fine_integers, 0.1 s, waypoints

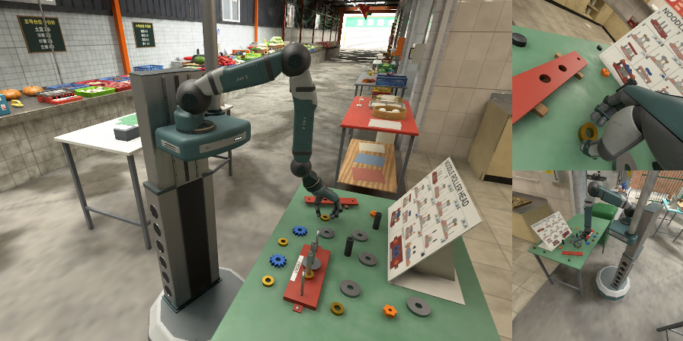R 427 311 23, 0 0 -100, 78 62 0, 34, tips 15 22 124, 24 72 125, 6 71 125. Base. Camera 855 -537 652, -62 65 -44, 72 69 1
42705,31116,2258,13630,28298,-9,3426,1513,2210,12428,2361,7182,12505,613,7091,12509,0,0,0

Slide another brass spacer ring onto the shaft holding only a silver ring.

42732,30993,1244,13574,28286,48,2769,1513,2610,12428,2361,6782,12505,613,6591,12509,1,0,0
